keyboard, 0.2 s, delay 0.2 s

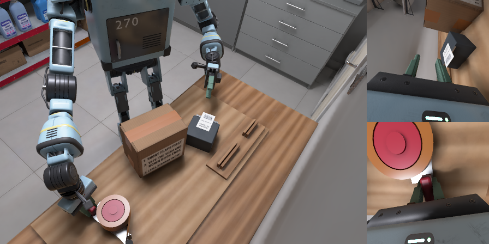R -248 901 313, 22 97 -11, -46 1 -89, 22. L 171 771 782, -15 0 -99, 0 100 0, 40. Base. Camera 938, 6 78 62, 100 -8 0

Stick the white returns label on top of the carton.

R> r1 x22
